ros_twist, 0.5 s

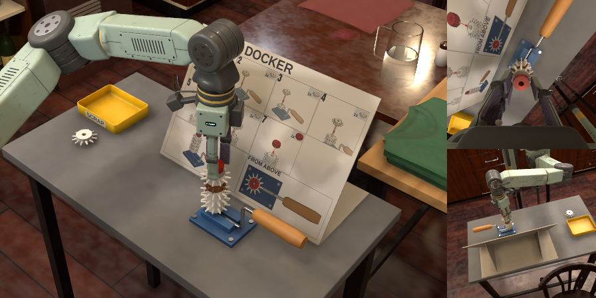R 572 -342 969, 0 0 -100, -94 -34 0, 36. Camera -169 -798 1723, 66 39 -64, 52 -85 1

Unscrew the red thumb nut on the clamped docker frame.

twist: {linear: {x: 0.001, y: 0.000, z: 0.000}, angular: {x: 0.00, y: 0.00, z: -0.01}}
gripper: {position: 0.026}
